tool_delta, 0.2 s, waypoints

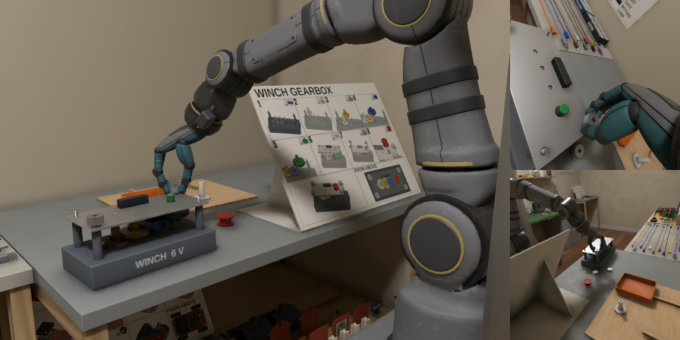R -138 190 773, 2 100 0, -93 2 36, 15, tips 13 27 104, 20 53 105, 5 56 104. Base. Camera 290, 0 20 98, 100 1 0

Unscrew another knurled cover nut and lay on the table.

R499502499498500389486t501512496i498490497m500494498 B500500500
